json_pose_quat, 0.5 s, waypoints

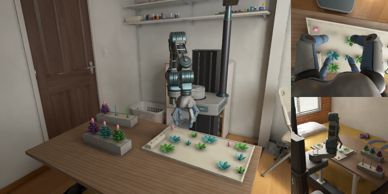R 429 87 103, 0 -1 -100, 59 80 -1, 92, tips 0 -56 158, 55 0 158, 0 55 158, -55 0 158. Base. Camera 1450 539 601, -78 -55 -30, -57 82 -4
{"arm": {"position": [0.429, 0.087, 0.103], "rotation": [0.001, -0.313, -0.950, 0.004], "gripper": 0.092, "thumb": [0.000, -0.056, 0.158], "index": [0.055, 0.000, 0.158], "middle": [0.000, 0.055, 0.158], "ring": [-0.055, 0.000, 0.158]}, "base": [0.000, 0.000, 0.000]}

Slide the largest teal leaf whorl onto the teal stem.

{"arm": {"position": [0.418, 0.224, 0.061], "rotation": [0.001, -0.312, -0.950, 0.002], "index": [0.056, 0.000, 0.158], "middle": [0.000, 0.056, 0.158], "ring": [-0.056, 0.000, 0.158]}}
